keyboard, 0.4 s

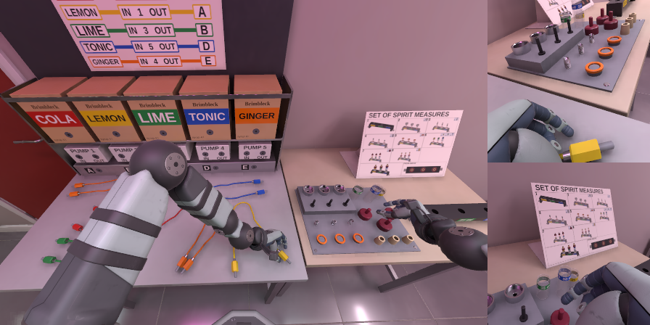R 409 462 272, -37 77 52, 82 0 57, 16, tips 12 19 104, 13 60 106, 5 37 62, -8 34 56. L 125 635 207, 40 82 -40, -55 -13 -82, 23, tips 13 -16 105, 13 -67 104, 6 -36 61, -9 -34 54. Base. Head 0 45. Camera 649, 0 71 71, 100 0 0

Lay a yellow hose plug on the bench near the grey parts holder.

R> x1 L> r19 x1 index -1 4 1
